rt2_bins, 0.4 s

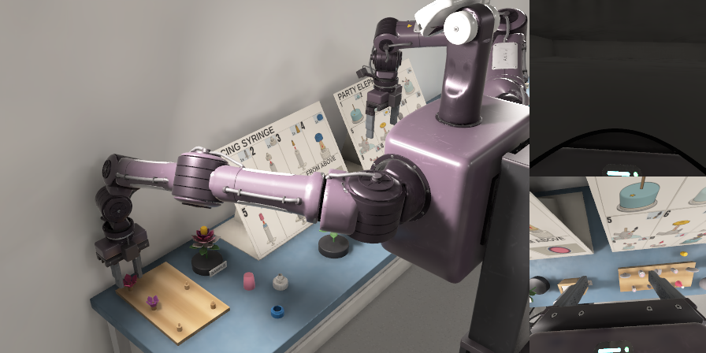R 478 -387 197, 0 0 -100, 3 -100 0, 110. L 612 416 47, -1 -1 -100, -3 -100 1, 40. Base. Camera -390 903 922, 63 -59 -50, -70 -72 -3

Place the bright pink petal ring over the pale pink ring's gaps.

0 128 128 128 128 128 128 0 127 127 151 128 127 128 172 128 128 128
